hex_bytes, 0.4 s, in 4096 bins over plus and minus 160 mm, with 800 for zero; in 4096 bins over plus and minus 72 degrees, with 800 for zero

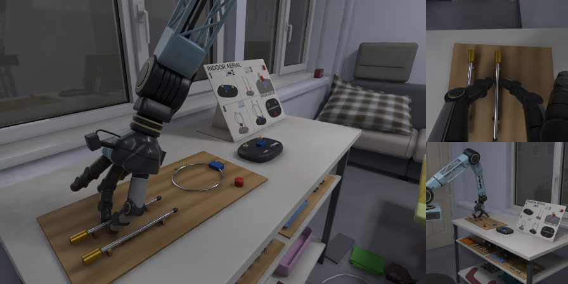R -196 321 396, -36 87 -35, -70 -1 71, 12, tips 0 -19 176, 30 122 159, 0 16 178, -30 124 157. Camera 352, 0 38 92, 100 0 0

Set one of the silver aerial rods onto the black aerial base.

8138037D3800800800FFF8008358038007F080E8007B9802800800800
